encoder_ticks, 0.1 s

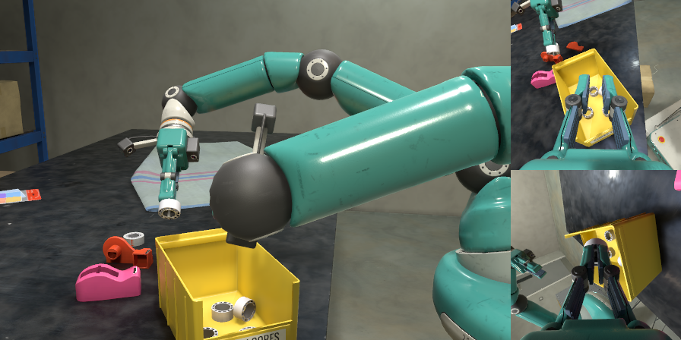R joints 38 44 53 35 86 -20, 569 -421 191, 33 71 -61, -27 -55 -79, 4. L joints -17 63 54 52 82 59, 535 -156 247, -37 -87 -33, -87 45 -21, 16. Torso joints 528. Camera 791 421 444, -41 -88 -23, -91 42 0
2481,2552,2646,2444,3022,1820,4,1858,2766,2666,2642,2976,2716,16,528

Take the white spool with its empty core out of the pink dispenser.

2478,2576,2665,2528,3067,1774,0,1878,2815,2657,2735,2953,2719,16,528
